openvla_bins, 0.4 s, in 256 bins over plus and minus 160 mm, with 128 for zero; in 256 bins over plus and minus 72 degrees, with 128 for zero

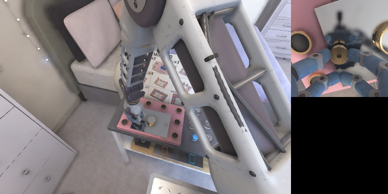R -56 112 715, 0 64 77, 85 40 -34, 21, tips 19 -19 146, 18 18 146, -18 5 142, -18 -6 142. Base. Camera 672, 0 -64 -76

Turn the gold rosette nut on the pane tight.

126 126 130 128 143 146 12 128 127 129 128 130 129 128 131 130 128 125 130 128 128 128
